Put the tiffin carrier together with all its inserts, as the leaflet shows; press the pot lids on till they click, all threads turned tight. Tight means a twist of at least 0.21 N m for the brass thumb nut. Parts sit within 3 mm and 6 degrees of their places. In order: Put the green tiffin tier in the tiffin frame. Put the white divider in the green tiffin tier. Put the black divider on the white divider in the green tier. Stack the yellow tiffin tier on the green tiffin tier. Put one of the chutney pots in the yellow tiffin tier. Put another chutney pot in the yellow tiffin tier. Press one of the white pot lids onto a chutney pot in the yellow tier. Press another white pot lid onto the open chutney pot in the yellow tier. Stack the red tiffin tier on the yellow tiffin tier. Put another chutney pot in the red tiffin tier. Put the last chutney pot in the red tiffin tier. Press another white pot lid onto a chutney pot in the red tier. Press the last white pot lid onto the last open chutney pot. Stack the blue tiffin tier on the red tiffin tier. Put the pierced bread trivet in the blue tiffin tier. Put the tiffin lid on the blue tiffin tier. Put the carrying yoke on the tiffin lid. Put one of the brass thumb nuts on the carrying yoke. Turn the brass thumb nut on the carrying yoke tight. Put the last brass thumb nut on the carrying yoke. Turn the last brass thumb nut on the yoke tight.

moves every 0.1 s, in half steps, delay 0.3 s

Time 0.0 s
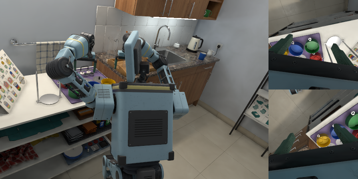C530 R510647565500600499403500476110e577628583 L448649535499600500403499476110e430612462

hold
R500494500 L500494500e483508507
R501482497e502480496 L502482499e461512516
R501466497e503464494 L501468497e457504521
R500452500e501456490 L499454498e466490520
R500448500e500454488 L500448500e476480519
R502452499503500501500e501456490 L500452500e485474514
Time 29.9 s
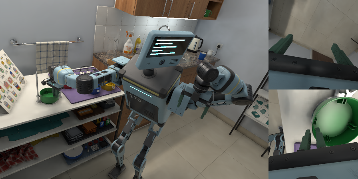C530 R397713546500600501412500548015e456648496 L594627434501600499583499444110e661601455

R500394500e507446508
R498392504e502440515
R498404520502502499500e493446523
R496408537500504500500e482450532
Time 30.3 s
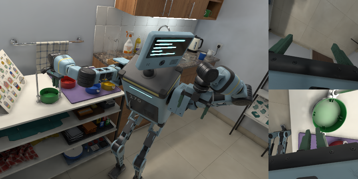C530 R397687545500600501412500548015e458633498 L594626434500600499583499444110e662601455

R492426565498508501500e469454542
R490456589500510500500e456464552
R487482600499510498500
R488496605500510500500
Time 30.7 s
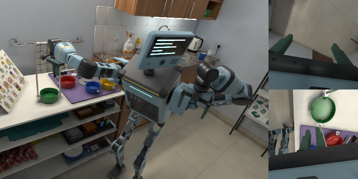C530 R396666551500600501413499550015e454622504 L594627434500600499583499444110e662601455

R488508605500510500500
R488518605500512500500e449494567
R487528600501512502500
R489538599501512502500
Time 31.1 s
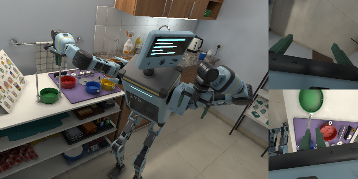C530 R394663573500600500418500557015e443618518 L594627434500600499583499444110e662601455

R488550593500512500500
R490558589500512500504
R492566584501510502500e465522563
R491570580501510502500e467526566
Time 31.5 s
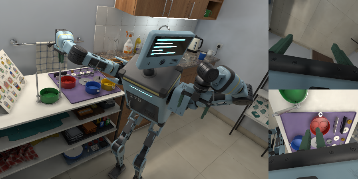C530 R392668593500600500422500563015e435619529 L594627434500600499583499444110e662601455

R490570578500510500500e469532569
R491572580500512500500e473534572
R491572580501512502500e478536569
R492572577501510502500e482538571
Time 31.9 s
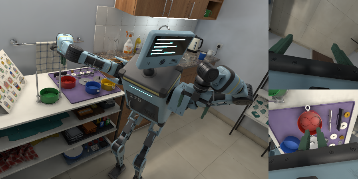C530 R391682612500600500428500569019e427624544 L594627434500600499583499444110e662601455

R492570570501510502500e485540569
R492566558501508502500e491536559
R496556533e495526535
R499544510e498516513
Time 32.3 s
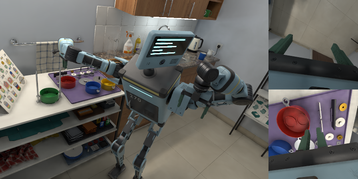C530 R389700631500600500435500576019e421635564 L594627434500600499583499444110e662601455

R500524500e499506503
hold
R500500500500502500500
hold
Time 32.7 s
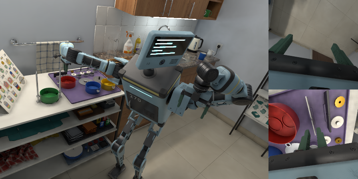C530 R388711637500600500437500578019e421639569 L594627434500600499583499444110e661602455

hold
R499518498
R499536498
R498540501
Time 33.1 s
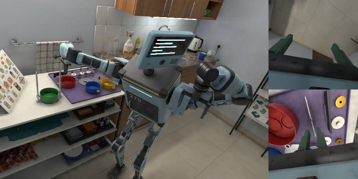C530 R388711637500600500437500578019e421639570 L594627434500600499583499444110e661601455

R497534499
R499528498
R500522500
R500514500
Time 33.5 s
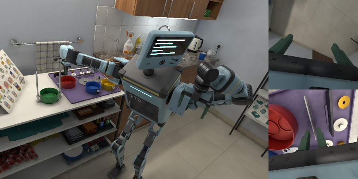C530 R388718637500600500438500578019e420642571 L594627434500600499583499444110e661601455

hold
hold
R501498502499500498481
hold
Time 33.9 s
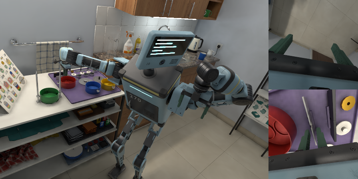C530 R388722637500600500437500578019e420643571 L594627434500600499583499444110e661601455

R500500500500500500500
hold
hold
hold
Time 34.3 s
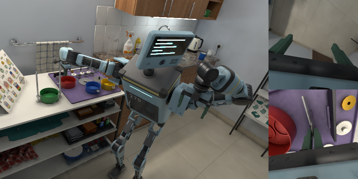C530 R388722637501600500438501578003e420644572 L594627434500600499583499444110e661601455

R500472500
R500440496e502474487
R500420477e505458469
R500418453
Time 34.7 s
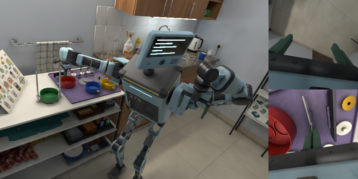C530 R388720637500600500437500578002e420643571 L594627434501600499583499444110e661601455

R502428429
R502444413
R500454405
R501456404e526472415
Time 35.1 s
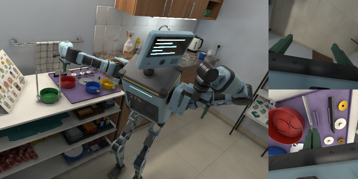C530 R388705630500600500437500578002e421636564 L594627434501600499583499444110e661601455

R501456404e531472419
R500456402e535476421
R500456402e537482425
R500454402e540482430
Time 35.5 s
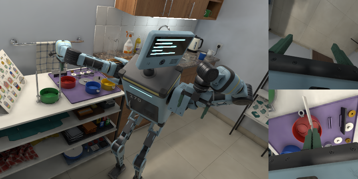C530 R388694609500600500437500578002e425630545 L594627434501600499583499444110e661601455

R501454404e543482435
R503456403e545486439
R500456402e545488443
R500460402e544492448
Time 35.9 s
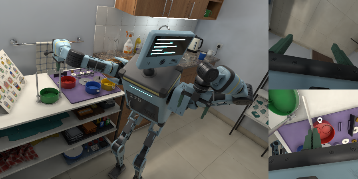C530 R387683585500600500437500578002e435624525 L594627434501600499583499444110e661601455

R501488407e540504451
R500524414e532520456
R500564444e519534465
R500594477e500546481
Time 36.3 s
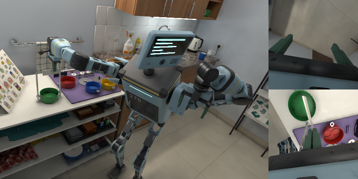C530 R387676566500600500437500578002e442623515 L594627434501600499583499444110e661601455

R500600496e493552488
R500590500e491546493
R500570500e495536496
R500552500e496526498
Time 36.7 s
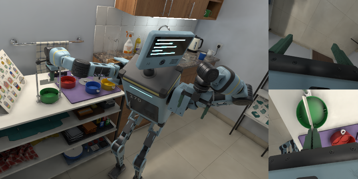C530 R387691556501600500437501578002e446630508 L594627434501600499583499444110e661601455

R500524500
hold
hold
hold
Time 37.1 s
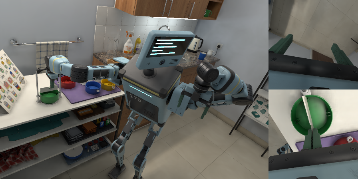C530 R387705556500600500437500578002e445638507 L594626434500600499583499444110e662601455

R500500500
R500504500
R501508502
R501510502
R500510500
R500508500
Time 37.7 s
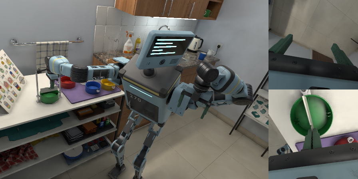C530 R387706556500600500437500578002e445639507 L594627434500600499583499444110e662601455

R500508500
R500510500
R498510501
R498510501
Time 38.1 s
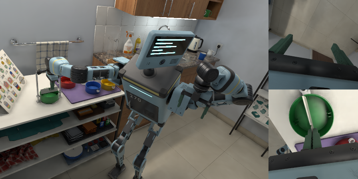C530 R388708556500600500437500578002e445640507 L594627434500600499583499444110e662601455

R500510500
R500508500
R500508500
R500506500
